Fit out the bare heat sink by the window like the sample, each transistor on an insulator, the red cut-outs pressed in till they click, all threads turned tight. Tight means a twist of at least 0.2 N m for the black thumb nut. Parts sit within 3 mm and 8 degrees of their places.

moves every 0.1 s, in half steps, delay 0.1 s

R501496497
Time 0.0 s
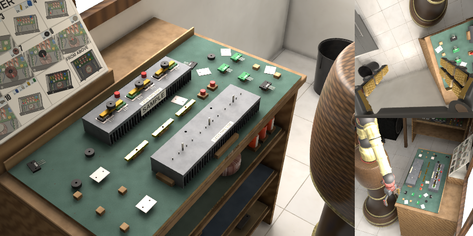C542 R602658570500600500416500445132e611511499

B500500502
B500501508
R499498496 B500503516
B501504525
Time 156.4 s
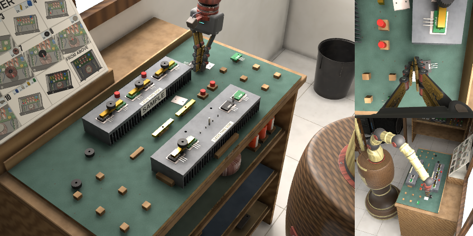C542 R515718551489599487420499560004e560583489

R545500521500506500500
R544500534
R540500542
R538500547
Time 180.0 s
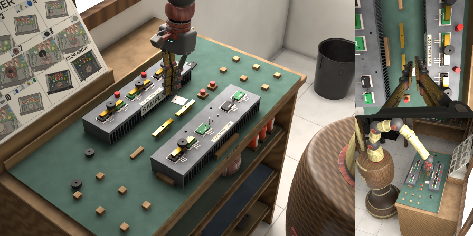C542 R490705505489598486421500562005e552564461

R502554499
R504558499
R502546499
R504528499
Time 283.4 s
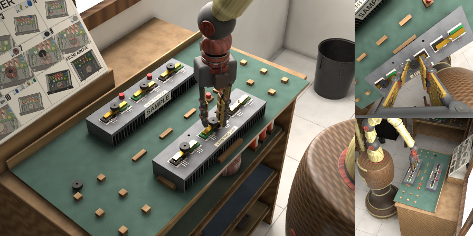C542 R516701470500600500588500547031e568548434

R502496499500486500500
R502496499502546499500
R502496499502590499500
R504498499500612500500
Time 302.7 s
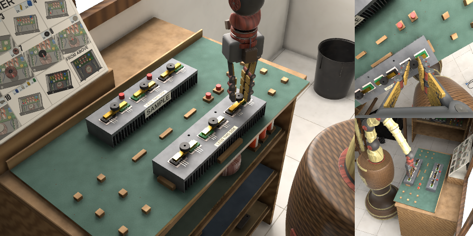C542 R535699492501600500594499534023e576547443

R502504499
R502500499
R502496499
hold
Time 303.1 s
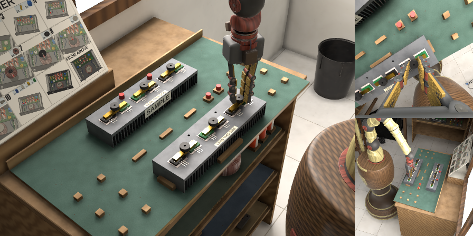C542 R535700492501600500594499533023e575548443

hold
hold
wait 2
R502498499500516500500
R502498499502534499500
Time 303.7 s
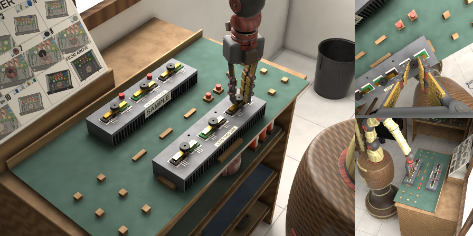C542 R535700492501600500594500533023e575548443

R502498499502554499500
R502498499502568499500
R502498499500588500500
R502498499502604499500
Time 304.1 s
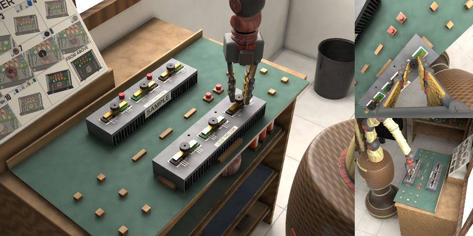C542 R535700492501600500600499493023e575548443

R500498500501614497500
R500498500501616497500
R502498499500616500500
R502498499500616500500
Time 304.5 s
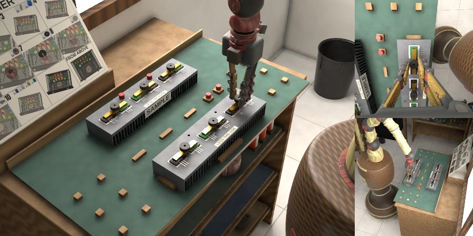C542 R535700492501600500557499418023e575548443

R502498499500616500500
R502498499502616499500
R502498499502616499500
R502498499502616499500
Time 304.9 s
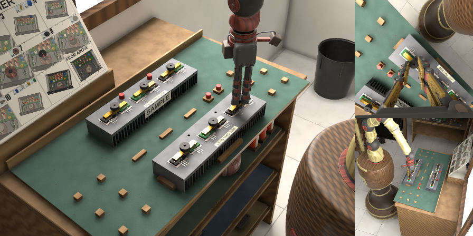C542 R535700492502600499480500402023e575548443

R502498499503616501500
R502498499503616501500
R502498499503616501500
R502498499502616499500
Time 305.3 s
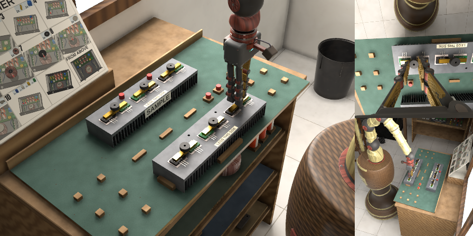C542 R535700492501600499421500439023e575548444

R502498499502616499500
R502498499502616499500
R502498499502616499500
R502498499502616499500
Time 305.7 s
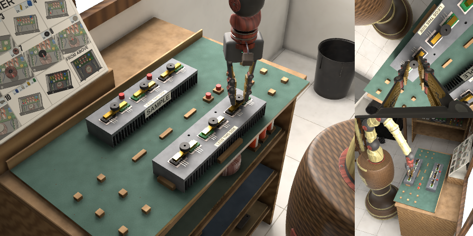C542 R535700492501600499401501515023e575548444

R501498497502616499500
R501498497502616499500
R501498497502616499500
R501498497502616499500
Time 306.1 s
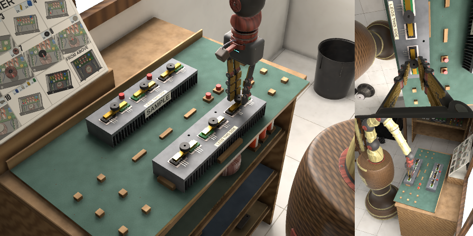C542 R535700492501600499443501582023e575548443

R501498497502616499500
R501498497502614499510
R501498497503614501508
R501498497503608501500
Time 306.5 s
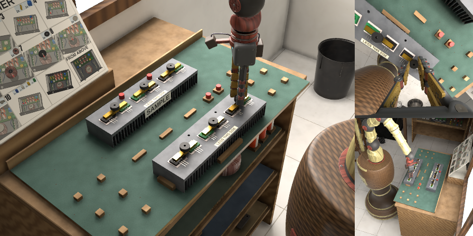C542 R535700492501600499520500598023e575548443

R502498499502572499500
R502496499502530499500
R502496499
hold
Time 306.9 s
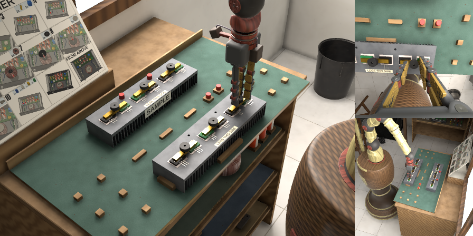C542 R535700492501600500558499581031e575548443

hold
hold
hold
R502498499500454500500
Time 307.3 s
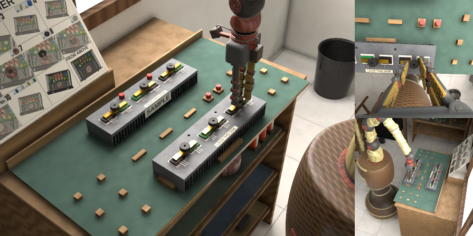C542 R535700492501600500558499582031e575548443

R502496499498408501500
R502496499498384501500
R503496501498382501500
R504498500498382501500
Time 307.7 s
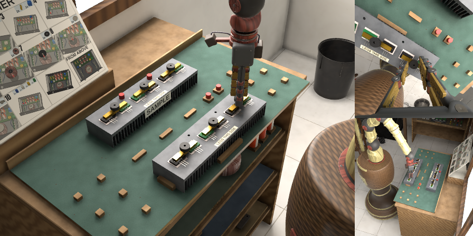C542 R535700492501600500491500600031e575548443

R502498499498382501500
R502498499498382501500
R502496499500382500500
R502496499500382500500
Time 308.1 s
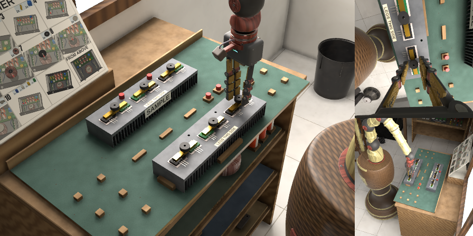C542 R535700492501600500415501552031e575548443

R501496497498382501500
R502498499498382501500
R502498499498382501500
R502498499498382501500
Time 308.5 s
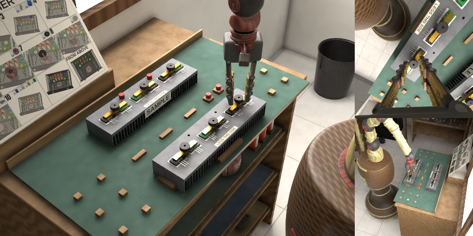C542 R535701492501600500402501482031e575548444

R501496497498382501500
R502496499498384501500
R501496497500384500500
R501498497500382500500
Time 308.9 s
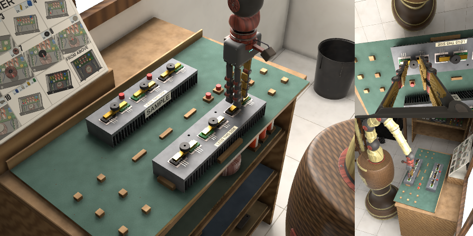C542 R535700492501600499445500416031e575548444

R501498497498382501500
R504496499498382501500
R502496499498382501500
R503496497498382501500
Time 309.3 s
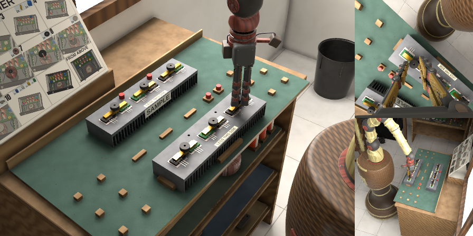C542 R535700492502600500525499403031e575548443

R503498497498382501500
R504498499501382502500
R504496499501382502500
R504496499498382501500
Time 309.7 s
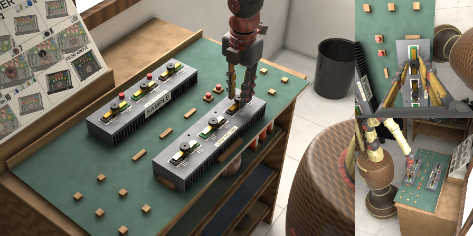C542 R535700492501600500588499453031e575548443

R502496499498382501500
R502498499498382501500
R502496499500390500469
R504496499500432500500
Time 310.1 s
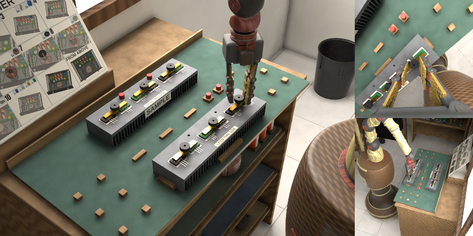C542 R535700492501600500595499531031e575548443

R504496499500486500500
R502498499500546500500
R502498499501590502500
R502498499503612501500
